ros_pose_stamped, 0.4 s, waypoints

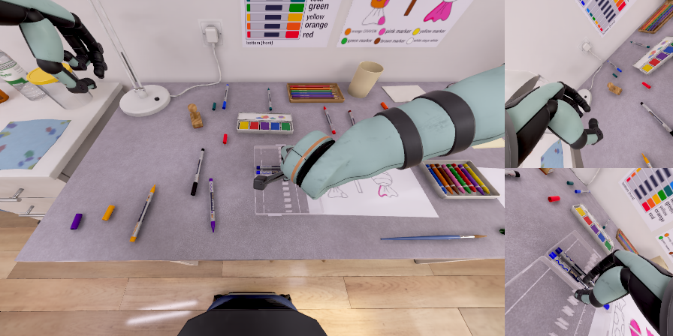R 512 -82 24, 0 -3 -100, 100 -3 0, 7, tips 13 25 105, 13 53 105, 5 37 62. L 519 219 252, 0 0 -100, -100 -6 1, 7, tips 15 -25 90, 15 -53 91, 5 -37 62. Base. Head 0 33. Camera 289 1 386, 55 0 -84, 0 -100 0
right_pose: {position: {x: 0.5117, y: -0.0823, z: 0.0240}, orientation: {x: 0.718, y: 0.696, z: -0.011, w: 0.010}}
right_gripper: {position: 0.0070}
right_thumb: {thumb_x: 0.0127, thumb_y: 0.0253, thumb_z: 0.1045}
right_index: {index_x: 0.0129, index_y: 0.0528, index_z: 0.1052}
right_middle: {middle_x: 0.0054, middle_y: 0.0368, middle_z: 0.0619}
left_pose: {position: {x: 0.5194, y: 0.2194, z: 0.2518}, orientation: {x: 0.729, y: -0.684, z: 0.000, w: 0.003}}
left_gripper: {position: 0.0072}
left_thumb: {thumb_x: 0.0145, thumb_y: -0.0252, thumb_z: 0.0904}
left_index: {index_x: 0.0147, index_y: -0.0534, index_z: 0.0914}
left_middle: {middle_x: 0.0054, middle_y: -0.0367, middle_z: 0.0622}
base: {forward: 0.0000, left: 0.0000, turn_left: 0.000}
head: {pan: -0.001, tilt: 0.576}

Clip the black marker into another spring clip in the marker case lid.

right_pose: {position: {x: 0.5119, y: -0.0825, z: 0.0512}, orientation: {x: 0.718, y: 0.696, z: -0.011, w: 0.010}}
right_gripper: {position: 0.0069}
right_thumb: {thumb_x: 0.0128, thumb_y: 0.0246, thumb_z: 0.1046}
right_index: {index_x: 0.0124, index_y: 0.0530, index_z: 0.1056}
right_middle: {middle_x: 0.0054, middle_y: 0.0368, middle_z: 0.0620}
left_pose: {position: {x: 0.5195, y: 0.2160, z: 0.2440}, orientation: {x: 0.706, y: -0.708, z: 0.003, w: 0.001}}
left_gripper: {position: 0.0099}
left_thumb: {thumb_x: 0.0145, thumb_y: -0.0233, thumb_z: 0.0904}
left_index: {index_x: 0.0147, index_y: -0.0554, index_z: 0.0914}
left_middle: {middle_x: 0.0054, middle_y: -0.0367, middle_z: 0.0615}
